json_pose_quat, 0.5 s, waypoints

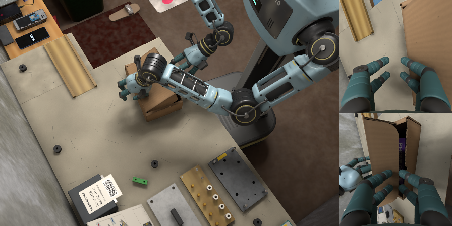R 417 16 108, 71 2 -70, -70 -2 -71, 11, tips 19 -13 131, 19 14 131, -19 14 131, -19 -13 131. L 590 18 78, 32 -21 -93, -93 14 -35, 22, tips 19 18 130, 19 -20 131, -19 -20 131, -19 18 131. Base. Camera 704 522 1114, -19 -34 -92, -92 38 5
{"right": {"position": [0.417, 0.016, 0.108], "rotation": [0.275, -0.661, 0.645, -0.269], "gripper": 0.011, "thumb": [0.019, -0.013, 0.131], "index": [0.019, 0.014, 0.131], "middle": [-0.019, 0.014, 0.131], "ring": [-0.019, -0.013, 0.131]}, "left": {"position": [0.590, 0.018, 0.078], "rotation": [0.056, -0.628, 0.754, -0.185], "gripper": 0.022, "thumb": [0.019, 0.018, 0.130], "index": [0.019, -0.020, 0.131], "middle": [-0.019, -0.020, 0.131], "ring": [-0.019, 0.018, 0.131]}, "base": [0.000, 0.000, 0.000]}

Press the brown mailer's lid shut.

{"right": {"position": [0.413, 0.015, 0.076], "rotation": [0.273, -0.661, 0.645, -0.268], "gripper": 0.014, "thumb": [0.019, -0.016, 0.132], "middle": [-0.019, 0.014, 0.132], "ring": [-0.019, -0.014, 0.132]}, "left": {"position": [0.583, 0.018, 0.085], "rotation": [0.191, -0.585, 0.732, -0.292], "gripper": 0.028, "thumb": [0.019, 0.024, 0.133], "index": [0.019, -0.021, 0.131], "ring": [-0.019, 0.022, 0.132]}}
